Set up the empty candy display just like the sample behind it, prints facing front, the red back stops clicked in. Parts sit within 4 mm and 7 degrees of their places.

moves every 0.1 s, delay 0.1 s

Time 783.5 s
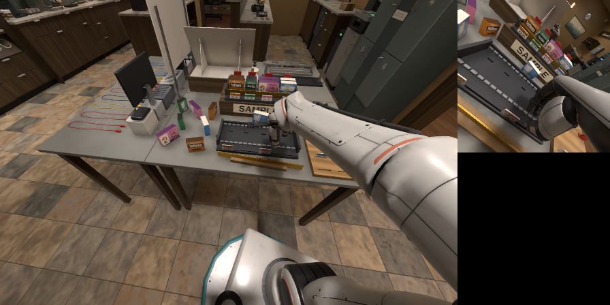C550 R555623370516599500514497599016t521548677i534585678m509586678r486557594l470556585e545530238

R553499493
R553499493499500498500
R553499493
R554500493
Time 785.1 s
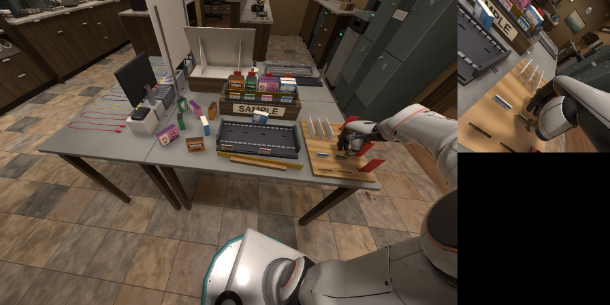C550 R627628361519598498513500599016t521548677i534585678m509586678r486557594l470556585e553530254

hold
hold
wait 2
R499500499
hold
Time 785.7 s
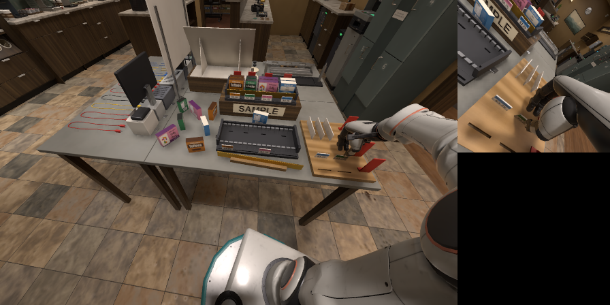C550 R627628361520598498513500599016t521548677i534585678m509586678r486557594l470556585e553530254

hold
R500499500
R500500500
R500505499
R501511499
R501516499
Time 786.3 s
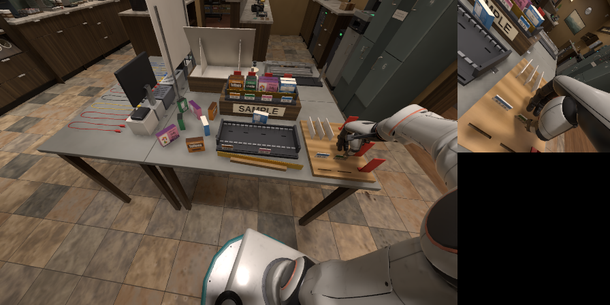C550 R627629361520598498513500599016t521548677i534585678m509586678r486557594l470556585e553530255

R500518499
R500516499500500499500
R500511499
R499505499
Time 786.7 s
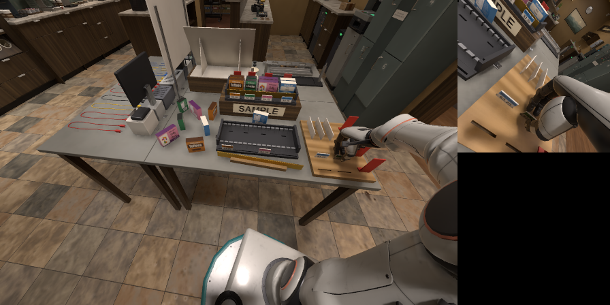C550 R627637361520598497513500599016t521548677i534585678m509586678r486557594l470556585e555531257

hold
hold
Rt500505500i500495500m500495500
hold
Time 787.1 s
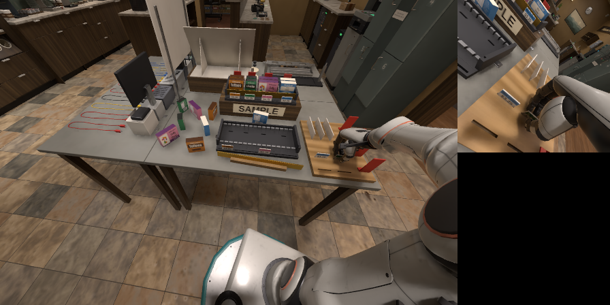C550 R627637361520598498513499599015t521549677i534585678m509585678r486557594l470556585e555531257

Rt500505500i500494500m500495500
Rt500504500i500494500m500495500
Rt500504500i500494500m500495500
Rt500504500i500494499m500495500
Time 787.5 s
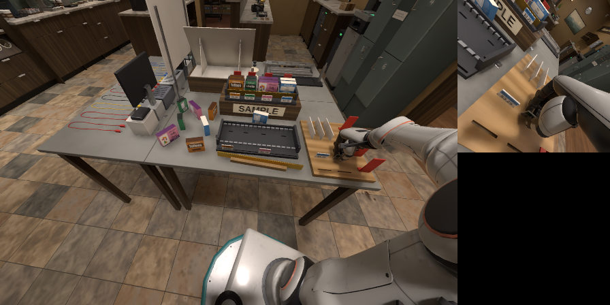C550 R627637361520598498513499599002t521554677i534578679m509578678r486557594l470556585e555531257

Rt500501500i499498499m500499500
Rt501505498i499497499m500498499r500501499l501500499
Rt501510496i498495498m499497497r500500496l501500496
Rt502513495i499494498m499495497
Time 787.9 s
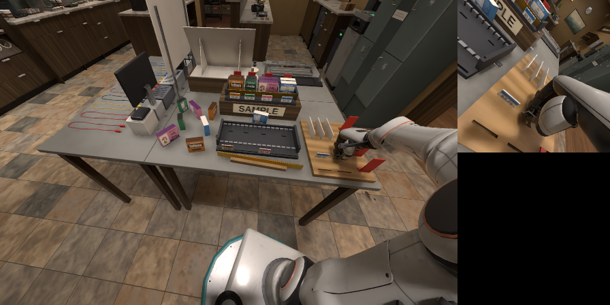C550 R627637361520598498513499599000t521555676i534576678m509577678r486557592l470556583e555531257

Rr500500496l501501496
Ri499494498m500495498r500500496l501501496
Rt501511497r500500496
Rr500501496l500501497
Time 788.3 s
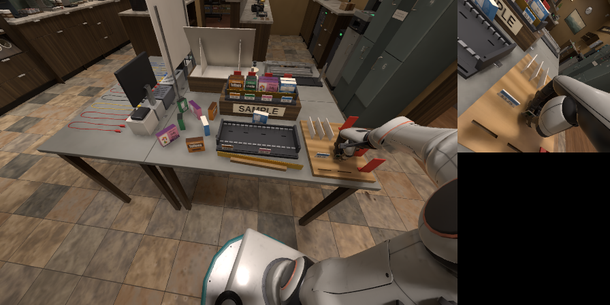C550 R627637361520598498513499599000t521556676i534576678m509577677r486557587l470557578e555531257

Rr500501496l500501497
R500496499
R500488499r500501496l500501497
R498475500t501509497l500501497
